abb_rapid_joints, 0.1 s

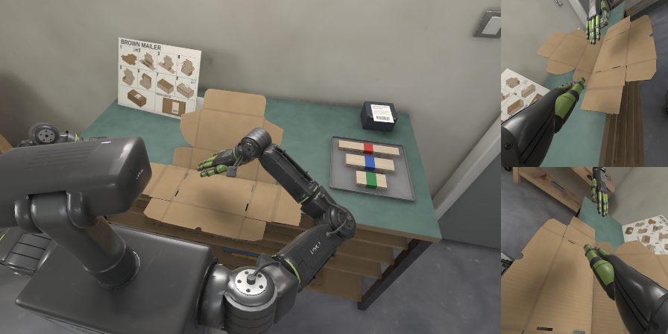R joints 67 33 -52 110 84 -83 -7, 426 -46 881, -1 -1 -100, 26 97 -2, 30, tips 56 104 74, 27 143 97, 4 154 102, -17 142 102, -40 123 85. L joints 11 70 9 109 101 -78 -33, 409 354 877, 8 -9 -99, -61 78 -13, 29, tips 56 -104 74, 27 -141 100, 5 -153 102, -18 -145 97, -39 -119 90. Torso joints 278. Base. Camera -108 -265 1564, 66 17 -73, 23 -97 -2
T_ROB_R: MoveAbsJ [67.0,33.3,-52.2,109.8,83.7,-83.0,-7.0], vmax, fine, tool0;
T_ROB_R: g_MoveTo 29.7;
T_ROB_R: Set_thumb [55.8,103.7,74.0];
T_ROB_R: Set_index [26.9,143.3,97.2];
T_ROB_R: Set_middle [4.4,153.5,102.0];
T_ROB_R: Set_ring [-17.3,141.6,101.8];
T_ROB_R: Set_little [-40.3,122.9,85.0];
T_ROB_L: MoveAbsJ [10.8,70.4,9.2,109.2,101.2,-77.6,-32.8], vmax, fine, tool0;
T_ROB_L: g_MoveTo 28.9;
T_ROB_L: Set_thumb [55.7,-103.5,74.4];
T_ROB_L: Set_index [26.7,-141.4,99.7];
T_ROB_L: Set_middle [4.5,-153.3,101.9];
T_ROB_L: Set_ring [-17.9,-144.8,97.3];
T_ROB_L: Set_little [-39.2,-119.2,89.7];
Set_torso [277.8];
Set_base [0.0,0.0,0.0];

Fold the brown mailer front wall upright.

T_ROB_R: MoveAbsJ [67.0,33.3,-52.3,109.7,83.6,-83.0,-6.9], vmax, fine, tool0;
T_ROB_R: g_MoveTo 29.5;
T_ROB_R: Set_thumb [55.9,103.7,74.0];
T_ROB_R: Set_index [26.9,142.8,97.6];
T_ROB_R: Set_middle [4.6,153.3,102.2];
T_ROB_R: Set_ring [-17.6,144.6,97.7];
T_ROB_R: Set_little [-40.3,122.9,85.1];
T_ROB_L: MoveAbsJ [-1.6,68.0,25.0,120.7,95.7,-80.3,-19.7], vmax, fine, tool0;
T_ROB_L: g_MoveTo 28.4;
T_ROB_L: Set_thumb [55.6,-104.7,74.4];
T_ROB_L: Set_index [26.8,-143.5,97.0];
T_ROB_L: Set_middle [4.5,-153.6,101.8];
T_ROB_L: Set_ring [-17.7,-145.0,97.1];
T_ROB_L: Set_little [-40.1,-123.0,85.0];
